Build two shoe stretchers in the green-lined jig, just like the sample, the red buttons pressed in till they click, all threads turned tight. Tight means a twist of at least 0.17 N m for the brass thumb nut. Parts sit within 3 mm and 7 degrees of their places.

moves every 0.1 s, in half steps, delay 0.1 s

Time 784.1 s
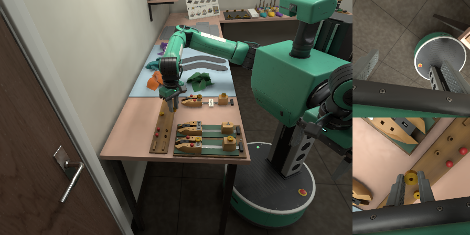C539 R488642442500600501432500426022e503588535 L582609336500600500463500593110e662590307

R534498484500426500500e495510484
R534498484500426500500e495510484
R534500484498426499500e495510484
R535498482498426499500e495508477
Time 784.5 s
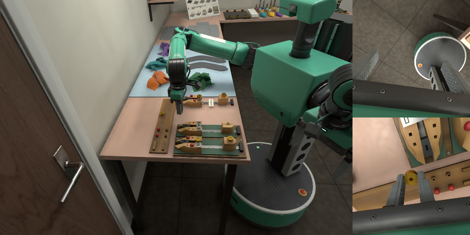C539 R496642438500600501482501402022e502590532 L582609336500600500463500593110e662590307

R533498483500426500500e495508477
R533498483500426500500
R533498483500428500500
R532498485500432500500
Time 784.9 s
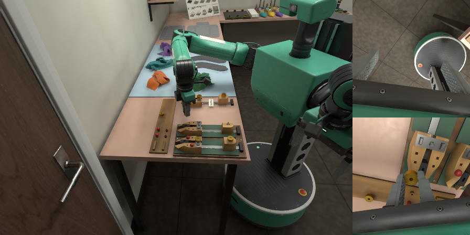C539 R503642433500600501537501407022e501591528 L582609336500600500463500593110e662590307

R529500486500434500500
R529502486500438500500
R527502487500440500500e498504480
R525502487500444500500
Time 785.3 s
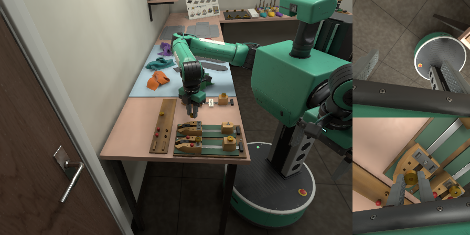C539 R509643430500600501577501436022e500594523 L582609336500600500463500593110e662590307

R524504489498448499500
R524508491498452499500
R517510493500464500500
R512512495500476500500
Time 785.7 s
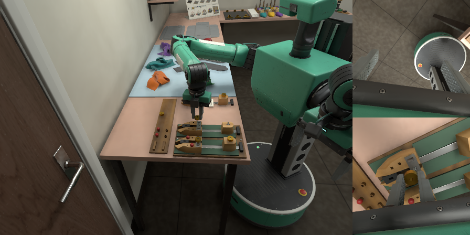C539 R514644427500600501595500469022e500595520 L582609336500600500463500593110e662590307

R506508500500488500500
hold
R501498503
hold
hold
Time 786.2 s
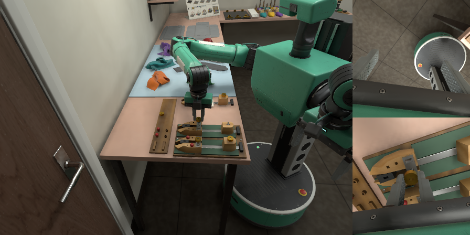C539 R515646426500600501597500477022e499597518 L582609336500600500463500593110e662590307

R502504501
R502510501499500502500
R502512501
R502510501
R501508503
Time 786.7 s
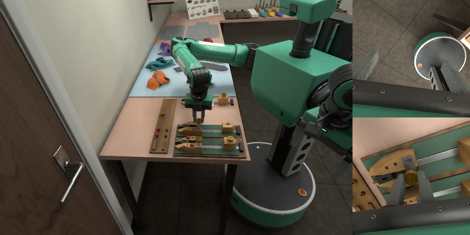C539 R515648426499600501597501477022e499598518 L582609336500600500463500593110e662590307

R499508502
R501510503
R501510503
R501506503
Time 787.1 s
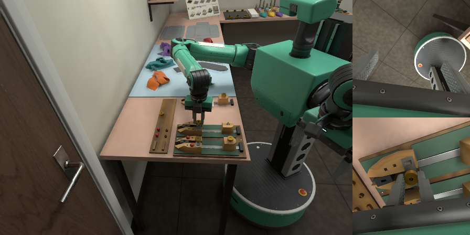C539 R515650426499600501597501477022e499599518 L582609336500600500463500593110e662590307

hold
hold
R501502503498530499500e502494501
R501502503498564499500
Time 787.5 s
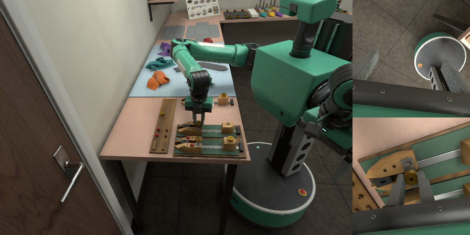C539 R515651426499600501597501474022e499599518 L582609336500600500463500593110e662590307

R501502503500592500500
R501502503500610500500e503484499
R501502503498618499500
R503502503498620499500e504482499
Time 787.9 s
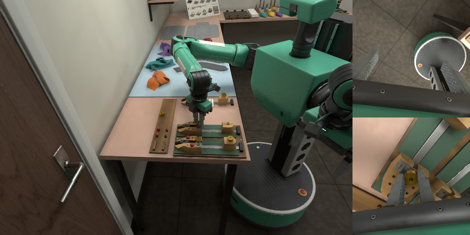C539 R515651426499600501556501417022e499596518 L582609336500600500463500593110e662590307

R503502503501620498500
R504502501501620498500
R504502501498622499500e506476500
R504502501498620499500
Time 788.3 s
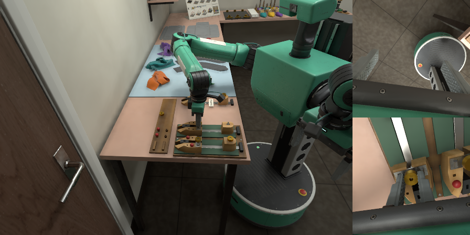C539 R515651426499600501470501405022e500592518 L582609336500600500463500593110e662590307

R504504501500620500500
R504504501500620500500e507476498
R504504501498620499500
R504504501498620499500
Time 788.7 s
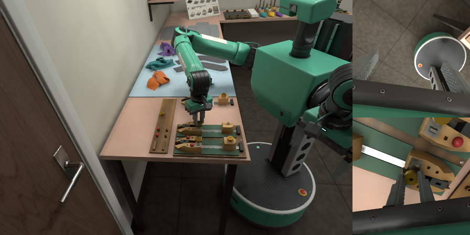C539 R515651426499600501407499464022e502586518 L582609336500600500463500593110e662590307

R504504501500620500500e508476494
R504504499500618500500
R504504499498620499500
R504504499498620499500e513470493
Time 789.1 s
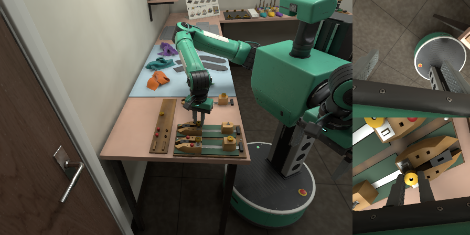C539 R515651426499600501414498551022e504580517 L582609336500600500463500593110e662590307

R504504499500620500500
R506506500500620500500
R506506500498620499500e516468488
R506506500499620497500
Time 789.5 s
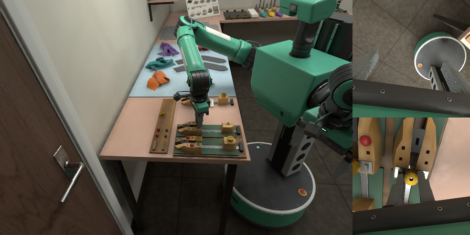C539 R515651426498600501486499599022e507573516 L582609336500600500463500593110e662590307

R506506500501620498500
R506506500501618498500
R506506500501602498500e520468483
R506506500501580498500
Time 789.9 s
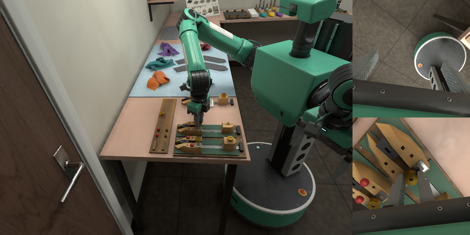C539 R514651426499600501567500574022e511566514 L582609336500600500463500593110e662590307

R506506500501544498500
R506506500501516498500
hold
hold
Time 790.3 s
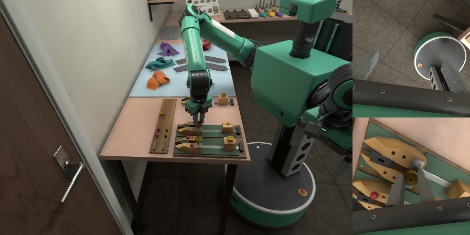C539 R514651426499600501585501552022e514561513 L582609336500600500463500593110e662590307

R506506500498498499510
hold
R504504501501500498500
hold
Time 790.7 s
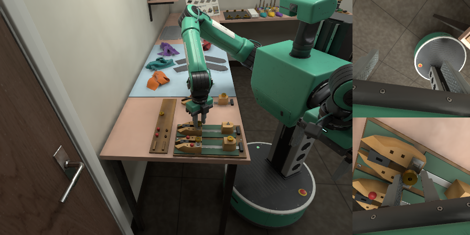C539 R515652426499600501585501553032e514562513 L582609336500600500463500593110e662590307

R501496503500496500500
R499490504500470500500
R497484503500438500500
R497488503498408499500
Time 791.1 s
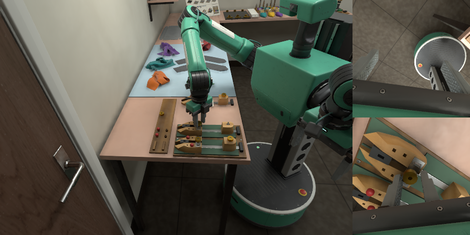C539 R515651426499600501576500565032e514562513 L582609336500600500463500593110e662590307

R499496504497390501500
R501500504499382502500
R501498503500382500500e482534505
R502498501500382500500
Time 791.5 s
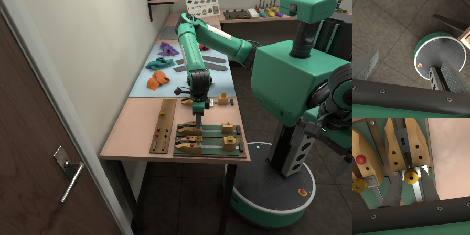C539 R515650426499600501504499600032e509570516 L582609336500600500463500593110e662590307

R501498503500380500500
R501500503500380500500
R499500502500382500500e486532504
R501500503500382500500
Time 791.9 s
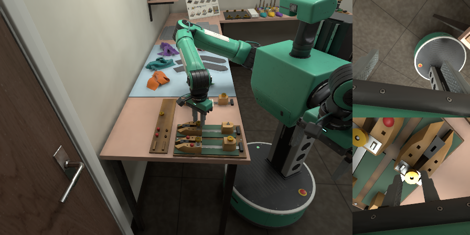C539 R515650426499600501424499565032e505578517 L582609336500600500463500593110e662590307

R501498503498380499500
R501498503498380499500e489532503
R501498503499380502500
R501500503499382502500
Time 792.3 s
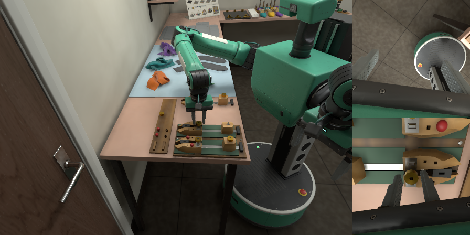C539 R515650426499600501402499481032e503584518 L582609336500600500463500593110e662590307

R501500503500382500500e492526500
R501498504500380500500
R501498503500380500500
R501500503500380500500e495522496
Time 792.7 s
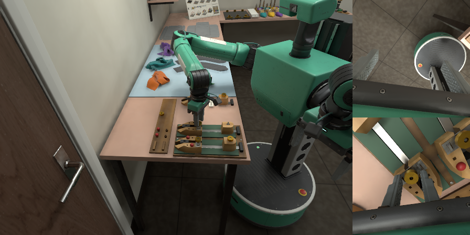C539 R515650426499600500453500412032e501590519 L582609336500600500463500593110e662590307

R499500502502380501500
R499498502500382500500
R501500503500382500500
R501502503500380500500e496516499
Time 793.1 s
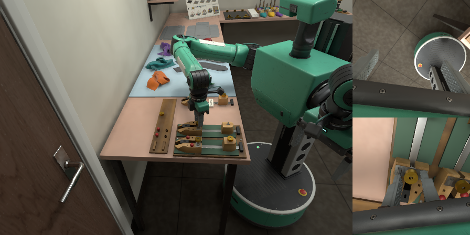C539 R515650426499600501540501408032e500595518 L582609336500600500463500593110e662590307

R501502503499384502500
R502500501499400502500
R501500503500422500468
R501500503502456501500
